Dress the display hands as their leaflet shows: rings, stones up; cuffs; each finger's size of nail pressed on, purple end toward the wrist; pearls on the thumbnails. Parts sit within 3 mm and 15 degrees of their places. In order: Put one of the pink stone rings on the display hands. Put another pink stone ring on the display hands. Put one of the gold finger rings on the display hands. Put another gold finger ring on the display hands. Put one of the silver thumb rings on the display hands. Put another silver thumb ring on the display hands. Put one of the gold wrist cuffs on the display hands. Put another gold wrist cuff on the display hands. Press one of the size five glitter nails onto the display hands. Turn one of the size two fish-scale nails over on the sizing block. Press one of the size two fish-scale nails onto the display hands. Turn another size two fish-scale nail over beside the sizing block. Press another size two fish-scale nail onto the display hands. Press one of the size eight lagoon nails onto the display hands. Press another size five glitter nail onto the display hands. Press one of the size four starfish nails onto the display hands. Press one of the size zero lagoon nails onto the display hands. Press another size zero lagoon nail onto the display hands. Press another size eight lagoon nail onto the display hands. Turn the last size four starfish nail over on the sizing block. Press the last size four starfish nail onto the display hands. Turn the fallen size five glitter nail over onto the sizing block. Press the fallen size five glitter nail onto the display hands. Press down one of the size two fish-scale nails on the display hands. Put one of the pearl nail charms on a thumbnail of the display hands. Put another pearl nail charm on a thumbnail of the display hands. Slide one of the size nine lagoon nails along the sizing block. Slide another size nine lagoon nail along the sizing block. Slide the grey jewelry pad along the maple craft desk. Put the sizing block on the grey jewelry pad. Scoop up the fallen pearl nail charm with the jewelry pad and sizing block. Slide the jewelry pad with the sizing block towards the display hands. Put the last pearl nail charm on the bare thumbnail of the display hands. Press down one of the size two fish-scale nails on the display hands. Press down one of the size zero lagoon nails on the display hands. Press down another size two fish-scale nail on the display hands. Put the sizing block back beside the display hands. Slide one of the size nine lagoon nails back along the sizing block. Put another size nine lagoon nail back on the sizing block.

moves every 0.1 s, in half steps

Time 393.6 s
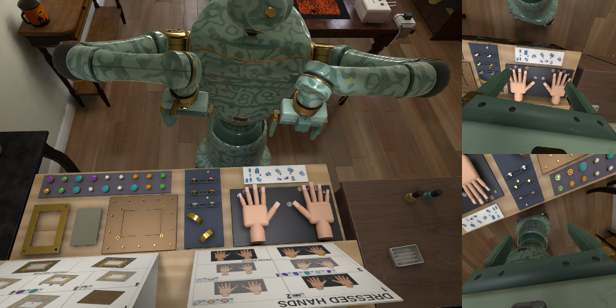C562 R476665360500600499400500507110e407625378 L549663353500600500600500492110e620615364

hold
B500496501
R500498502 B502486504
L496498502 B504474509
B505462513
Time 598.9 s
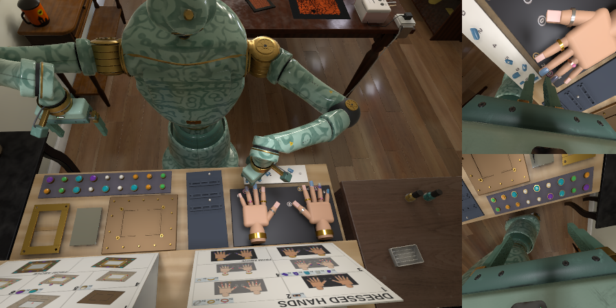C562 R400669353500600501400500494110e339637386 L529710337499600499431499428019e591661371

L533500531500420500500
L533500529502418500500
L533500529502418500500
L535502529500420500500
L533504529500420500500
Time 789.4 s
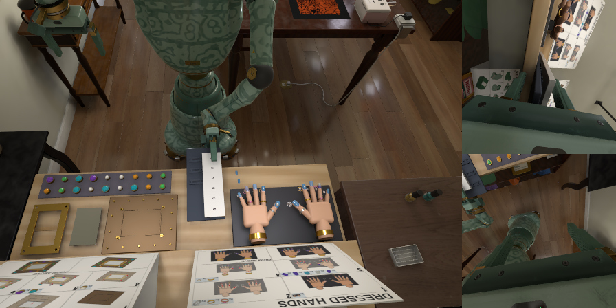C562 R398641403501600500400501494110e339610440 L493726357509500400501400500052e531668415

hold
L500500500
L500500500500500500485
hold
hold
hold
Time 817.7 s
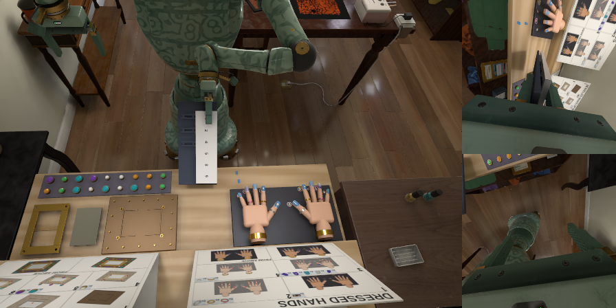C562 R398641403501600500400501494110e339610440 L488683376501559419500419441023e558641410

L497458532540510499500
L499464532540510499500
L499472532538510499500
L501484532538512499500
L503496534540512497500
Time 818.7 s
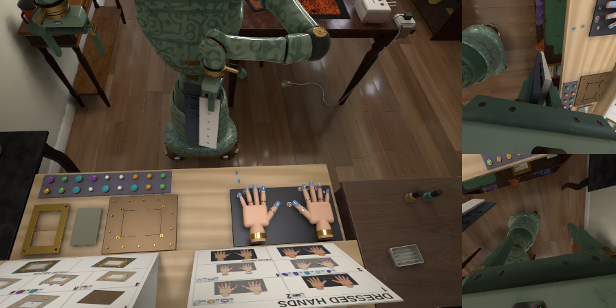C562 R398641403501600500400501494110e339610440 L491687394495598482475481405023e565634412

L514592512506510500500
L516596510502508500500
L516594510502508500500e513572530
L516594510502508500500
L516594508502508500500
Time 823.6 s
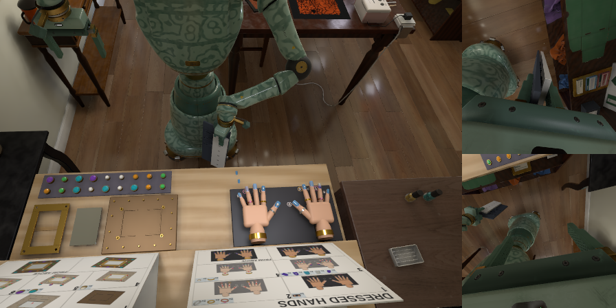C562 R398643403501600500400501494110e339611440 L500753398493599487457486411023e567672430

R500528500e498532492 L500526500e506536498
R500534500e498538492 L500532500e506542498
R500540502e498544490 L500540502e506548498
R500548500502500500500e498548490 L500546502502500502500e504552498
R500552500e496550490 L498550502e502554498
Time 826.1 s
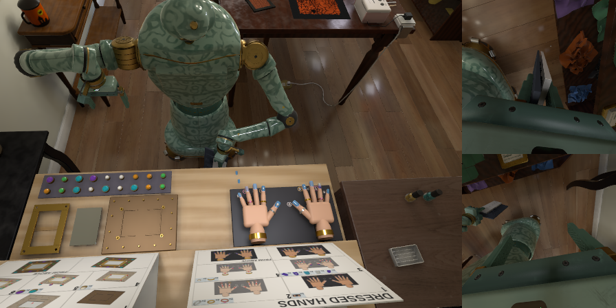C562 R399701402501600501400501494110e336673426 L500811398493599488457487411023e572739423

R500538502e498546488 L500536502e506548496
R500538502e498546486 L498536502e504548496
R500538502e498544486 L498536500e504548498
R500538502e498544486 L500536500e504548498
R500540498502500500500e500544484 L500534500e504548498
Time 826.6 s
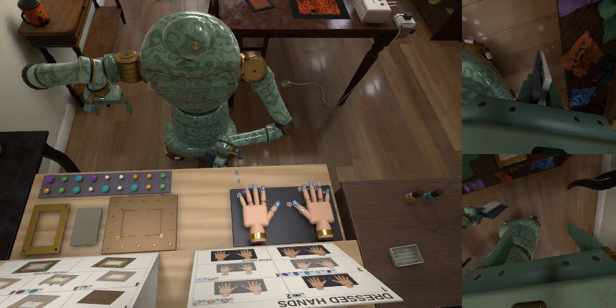C562 R398712402501600501400501494110e335686422 L500822398493599488457487411023e573752422

R500542492504500500500e501542480 L500532500e504548500
R502538490506500500500e501540478 L500526500e504546500
R502528494e501532480 L498516498e504538500
R500516496502500500500e502520488 L500510498498500500500e502524502
L500502500e502510506
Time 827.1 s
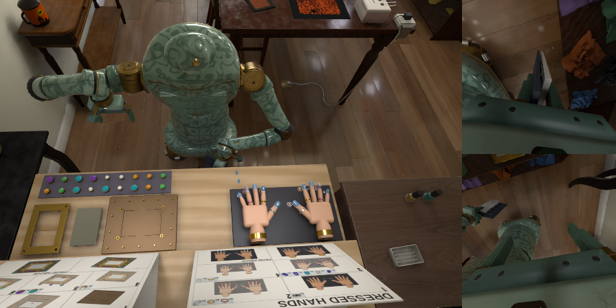C562 R399719400501600505400501494110e335695418 L501828398494599487457486411023e574763422

hold
L498498502500500502500
hold
hold
R500500502
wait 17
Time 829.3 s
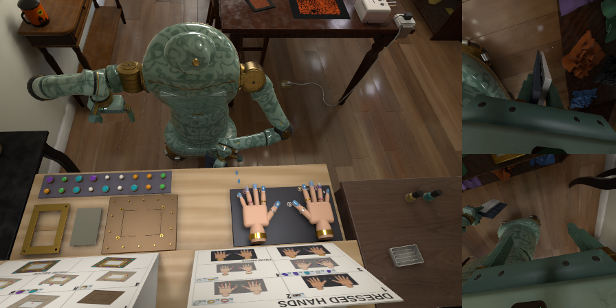C562 R399719400501600505400501494110e335695418 L500828398493599487457486411023e574764423

hold
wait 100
L500502490498506502500
L499508478496512502500
L501514464494516504500
L499518456494520504500
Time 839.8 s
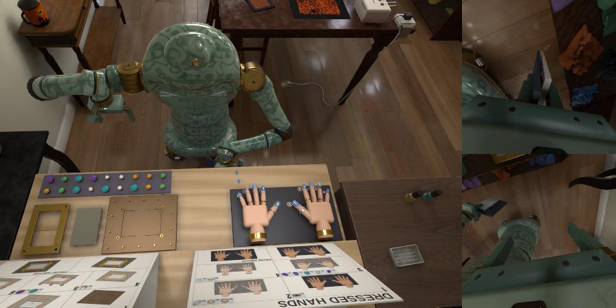C562 R399719400501600505400501494110e335695418 L500831392489598485449482416023e574763421

L501520452492524504500
L499520452492524506500
L501520452492524506500
L499518456492522504500
L499512466494516502500
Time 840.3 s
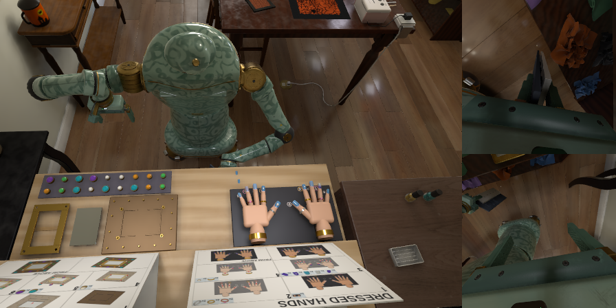C562 R399719400501600505400501494110e335695418 L500837379482597482433474430023e573761416

L499506478496510502500
L500502490
hold
hold
hold
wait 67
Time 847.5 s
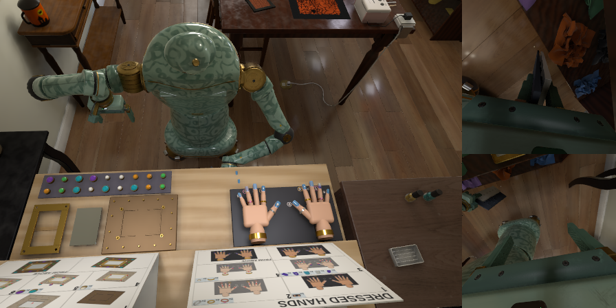C562 R399719400501600505400501494110e335695418 L500838377481596481431473432023e573760415

L510500504498504504500
L520506507498504506500
L528510509498504506500
L534512511496506508500
L538514511494506508500
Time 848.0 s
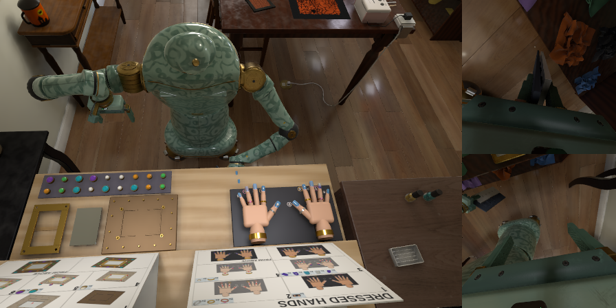C562 R399719400501600505400501494110e335695418 L507841379474594479430467436023e578758419

L538516511494506508500
L530518509496506508500
L524522505498504506500
L512524502
L500524498500502502500
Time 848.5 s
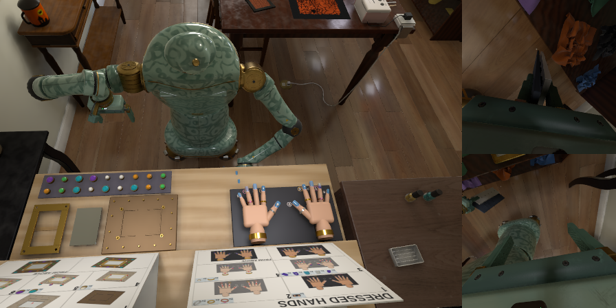C562 R399719400501600505400501494110e335695418 L512848380469592478430462440023e582756423

L492524496
L492524494
L492522494
L492522492
L492524494
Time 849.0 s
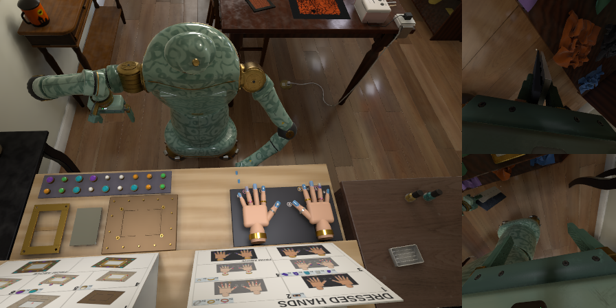C562 R399719400501600505400501494110e335695418 L510855378468592478430462440023e577760421

L492522494
L492522494
L490522494
L492524494
L492522494
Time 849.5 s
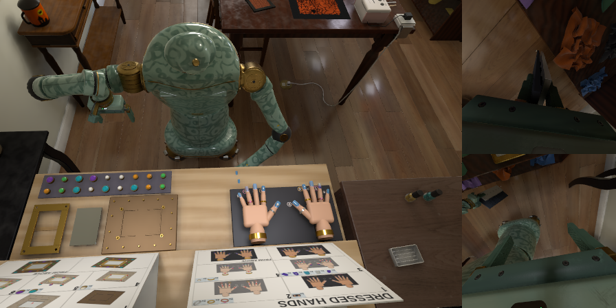C562 R399719400501600505400501494110e335695418 L508863376468592478430462440023e571764419

L494518494
L496512496
L496504498
L500500500
hold
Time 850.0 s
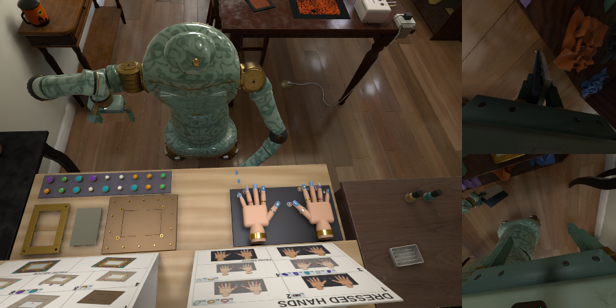C562 R399719400501600505400501494110e335695418 L507866375468592478430462440023e568765418

hold
hold
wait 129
L496502498
L494510496
L492514494
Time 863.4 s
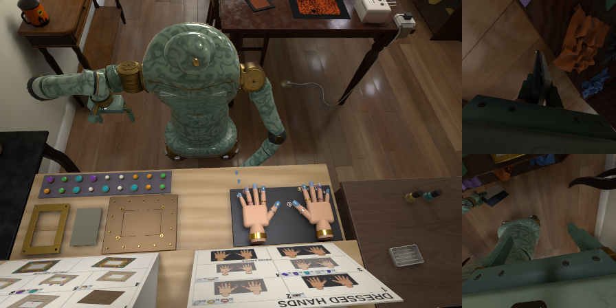C562 R399719400501600505400501494110e335695418 L506868375468592478430462440023e566766417

L492514494
L494514494
L494512496
L496508496
L496504498
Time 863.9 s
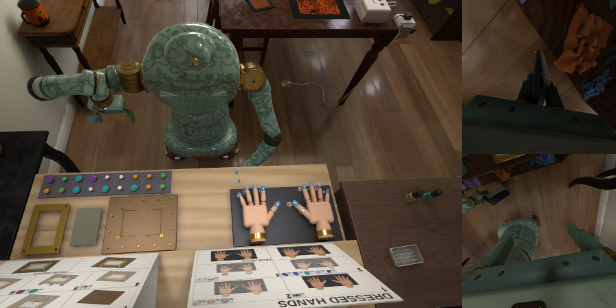C562 R399719400501600505400501494110e335695418 L505872373468592478430462440023e561768416

L498502500
L498502500
L498502498
L498500498
L498500500
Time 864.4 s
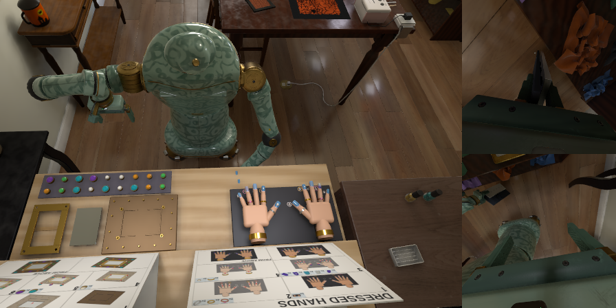C562 R399719400501600505400501494110e335695418 L504873373468592478430462440023e560768415

L500500500
hold
hold
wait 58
L500498500
L498500500
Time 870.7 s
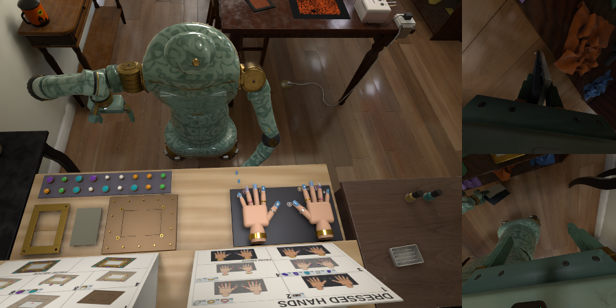C562 R399719400501600505400501494110e335695418 L504874373468592478430462440023e559769415

hold
L498498500
hold
L500498500
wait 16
L498498500
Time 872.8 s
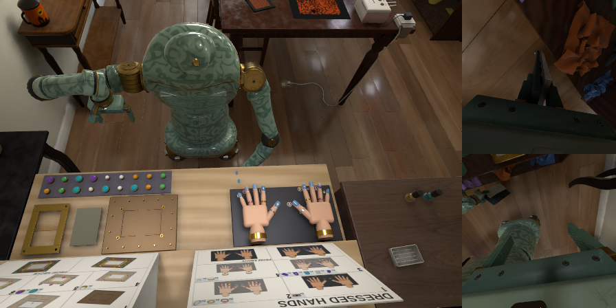C562 R399719400501600505400501494110e335695418 L504874373468592478430462440023e558769415

L498500500
hold
L500500500
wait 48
L500496500
L500494500
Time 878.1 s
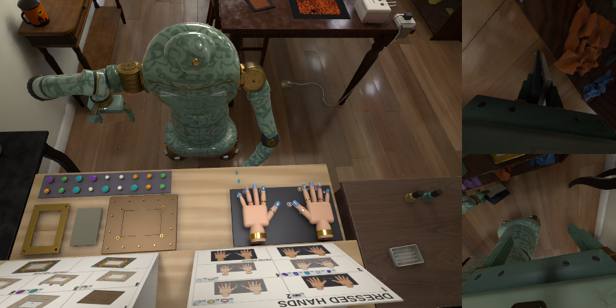C562 R399719400501600505400501494110e335695418 L504874373468592478430462440023e558769415

L502494502
L502496504
L504496506
L504496504
L504496504
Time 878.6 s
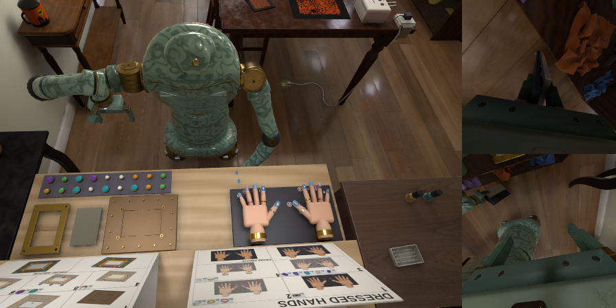C562 R399719400501600505400501494110e335695418 L504874373468592478430462440023e559769415

L506496506
L506496506500500498500
L506496506502500498500
L504494506504500498500
L508492506506500494500
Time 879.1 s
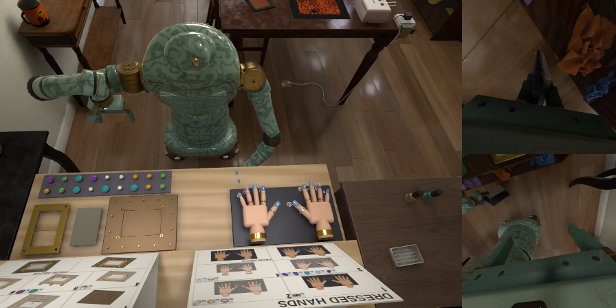C562 R399719400501600505400501494110e335695418 L506874375471593480429464439023e560768416

L506492508506500494500
L506494508504500496500
L506494506504500496500
L506494504
L502494502502500500500
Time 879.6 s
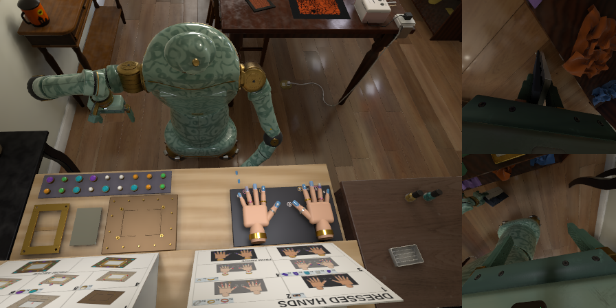C562 R399719400501600505400501494110e335695418 L508873376476596484427471438023e561767415

hold
L500498500500500500500
L500498500
hold
hold
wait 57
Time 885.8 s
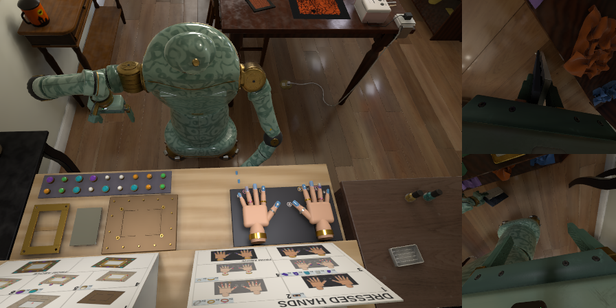C562 R399719400501600505400501494110e335695418 L508873376476596484427472438023e561767415

L500496500502500500500
L500496500502500498500
L500496500504500496500
L498496502504500496500
L498496500504500496500
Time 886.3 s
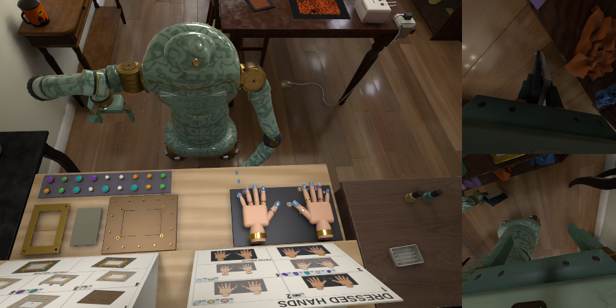C562 R399719400501600505400501494110e335695418 L508873376480597487426476437023e560767413

L498496500506500494500
L500496500508500492500
L500494500508500492500
L500496500506500494500
L498496500506500494500
